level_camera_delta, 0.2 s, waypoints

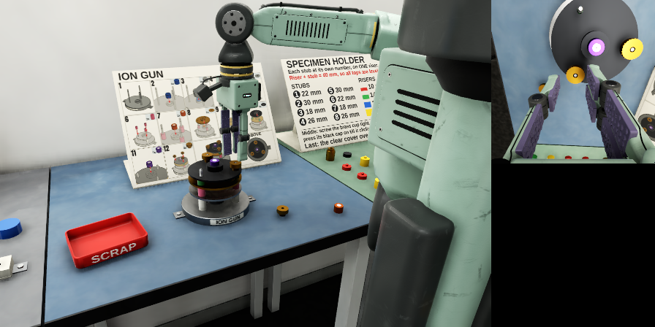R -16 273 696, 1 100 0, -48 1 88, 33. Base. Camera 418, 0 40 92, 100 -1 0

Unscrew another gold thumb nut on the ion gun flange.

R496510500500517501500 B500500500
